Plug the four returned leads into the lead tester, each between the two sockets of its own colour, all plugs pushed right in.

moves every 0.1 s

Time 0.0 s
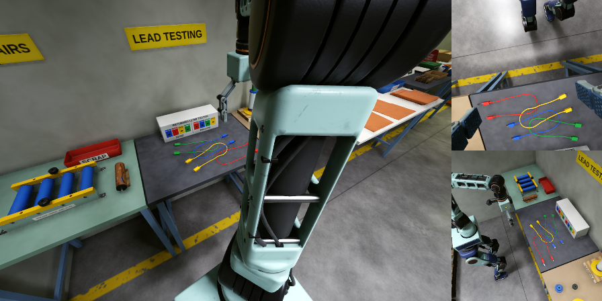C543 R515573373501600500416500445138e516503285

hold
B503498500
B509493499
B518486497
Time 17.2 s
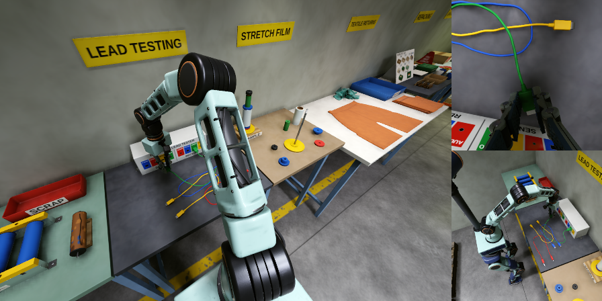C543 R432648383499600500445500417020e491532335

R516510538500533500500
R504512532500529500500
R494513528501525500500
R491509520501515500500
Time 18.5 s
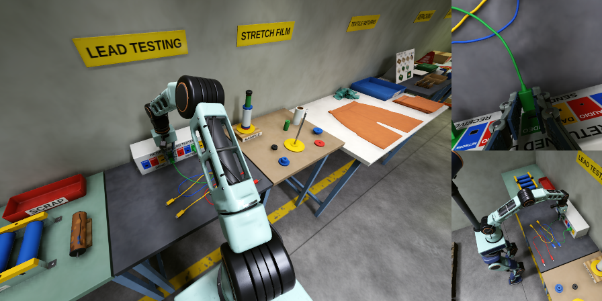C543 R431654400500600501414500448020e485544342

R496500506
R495500508
R493500511
R492500514501501501500
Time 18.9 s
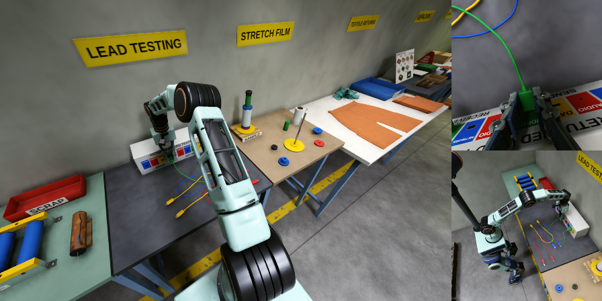C543 R429654403501600499414500448020e483547344

R490500517
R491500516
R493500512
R497501505
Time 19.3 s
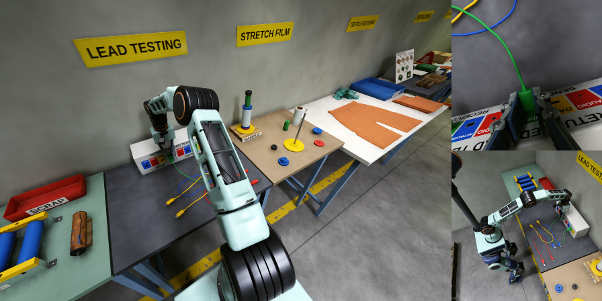C543 R428654404501600498414500448020e481550346

R501501499
R502500497
hold
hold
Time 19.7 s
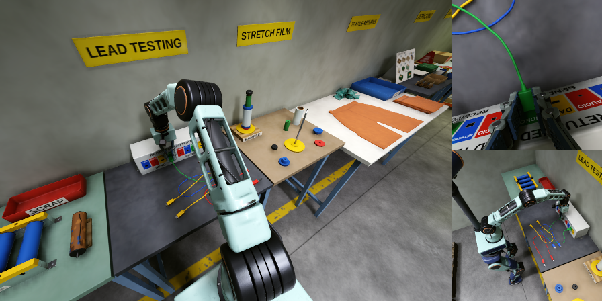C543 R429654403499600501414500449020e484546343

R501500498499500500510
hold
hold
hold
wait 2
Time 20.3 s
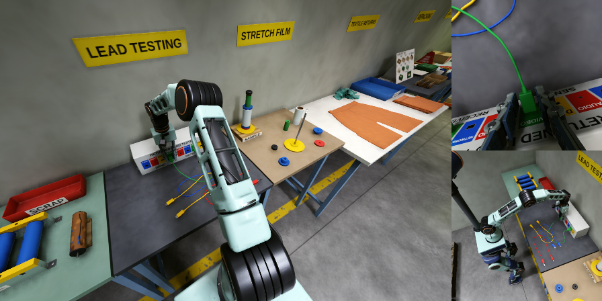C543 R429654402499600501414499449030e484546343

R501493499
R504486498500502500500
R513478497500509500500
R524475498500517500503
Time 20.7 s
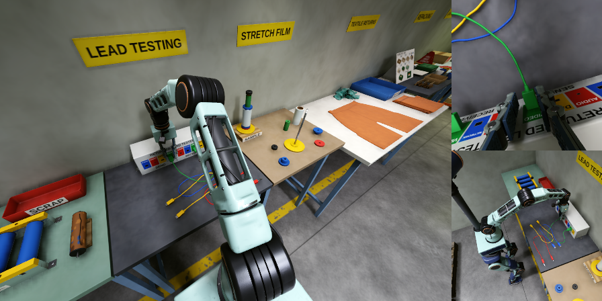C543 R432649401499600501411499454030e486542341

R537479502500527500503
R547487505499536500503
R552496507498540500500
R554502507499540500500
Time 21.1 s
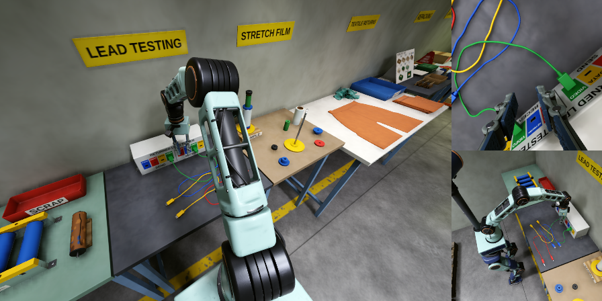C543 R450642403499600501400499501033e493533336

R554505507499540499500e518491497
R553505507499540499500
R552509507499540500500
R548513507499538500500
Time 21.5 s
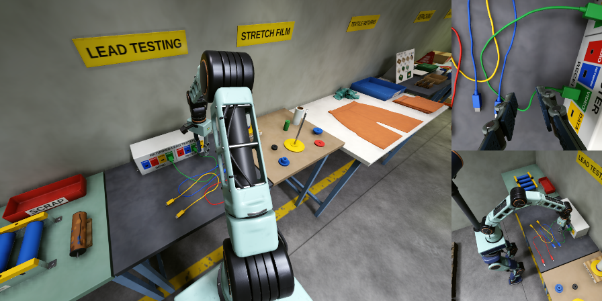C543 R474645406499600500419499558033e501530335

R536514504499529499500
R524512503500519499500
R511506501500510500500
hold
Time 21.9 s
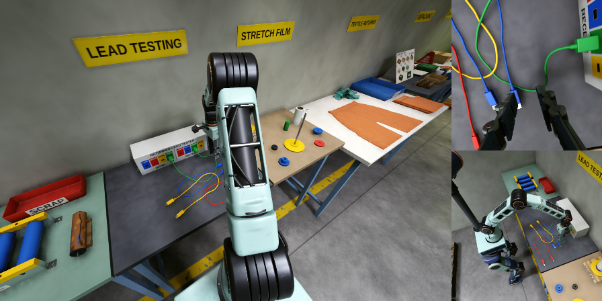C543 R485650407499600500442500581033e503531337

hold
hold
hold
R506507496500499499494
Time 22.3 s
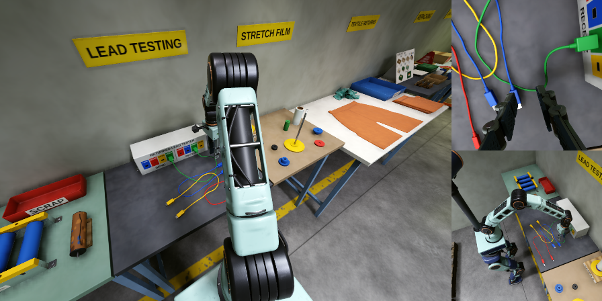C543 R485650407499600500442500581033e503531337

R513514492
R517519490500499500500
R517522490
R511523493500499500500
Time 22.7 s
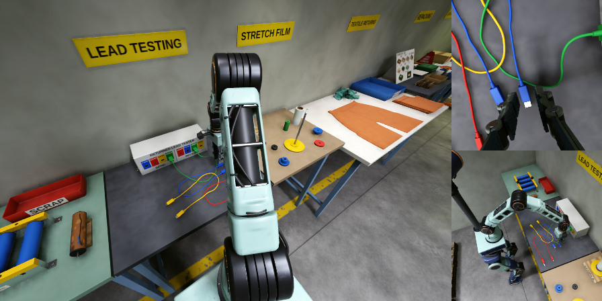C543 R491657404500600500441500581027e505531337

R504522497
R501518500
R500514500500500500473
R499507501
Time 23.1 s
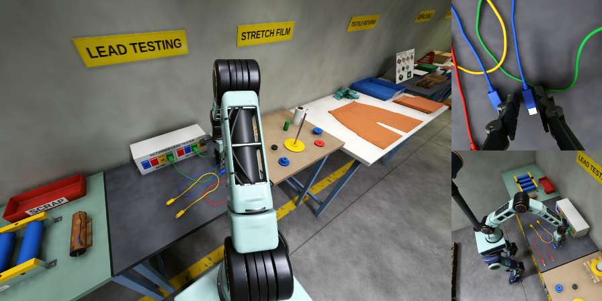C543 R493665403500600500440500580027e505535341

hold
R499501500
hold
hold
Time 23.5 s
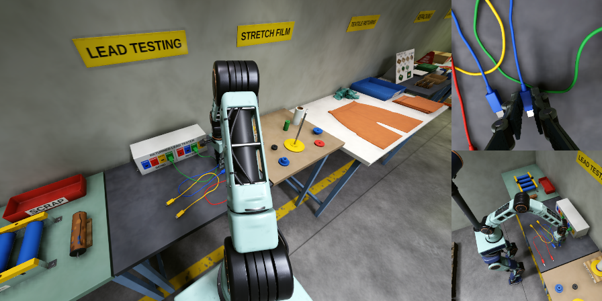C543 R492666403500600500440500580015e505535341

hold
hold
R499492500500497500500
R498483500500493500500
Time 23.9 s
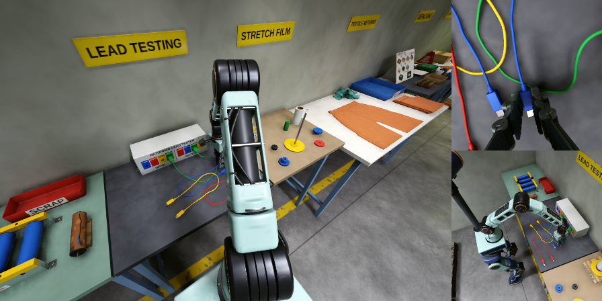C543 R492663403500600500438500578015e505534340

R492470497500488500500
R485463494500484500500
R476460491500481500500
R470464488500481500500e498485483
